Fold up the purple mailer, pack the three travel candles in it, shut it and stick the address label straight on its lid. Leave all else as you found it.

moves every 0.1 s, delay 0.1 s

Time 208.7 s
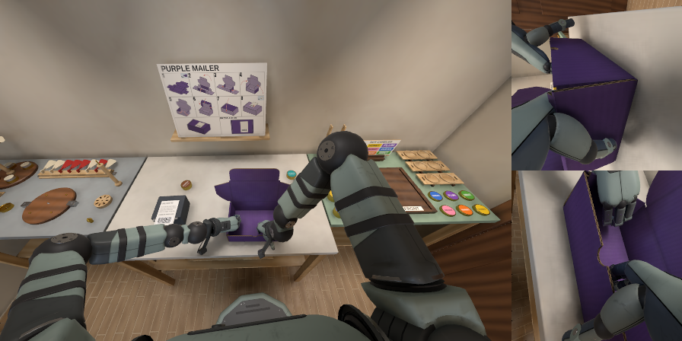C548 R512674314515597483446522581077t513495604i517584605m503585605r489584602e543558316 L474675332499578563400502496016t511478604i517449605m503451605r490452602e396599278

Lt502497500i500499500
hold
Rm500516499
Lt501497499
Rm499515499 Lt501498499i500499500r500499500
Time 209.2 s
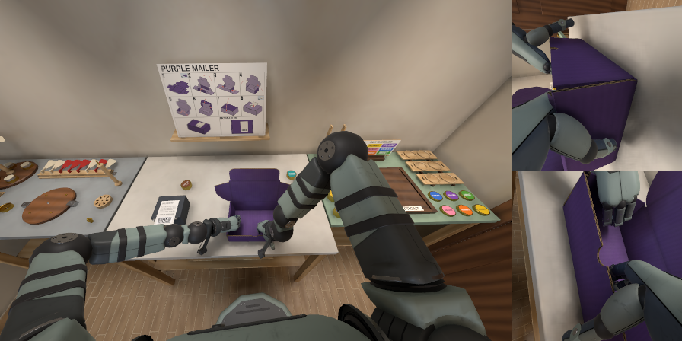C548 R512674314515597483446522581077t513495604i517584605m504585605r489584602e543558316 L474675332499578563400502496017t512479605i517448605m503451605r490452602e396599278

hold
Lt501495500i500501500
L495515502t502490498i500504499m500502499
Lt503479494i500510497m500506498r500502499
Rm500515499 L495516502t505468486i499515494m501509496r500504499
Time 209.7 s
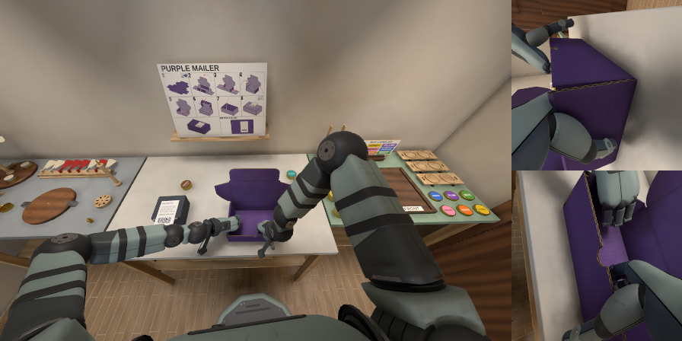C548 R511674314515597483446522581077t513495604i517584605m503584605r489584602e543558316 L474675332499578563400502496015t512478604i517450604m503452605r490451602e396599278

L496517502t506464482i499516493m501510495r500504499
L496518502t506463482i499513494m501509496
Lr500502499
Lr500502499
Lt506464481i496507496
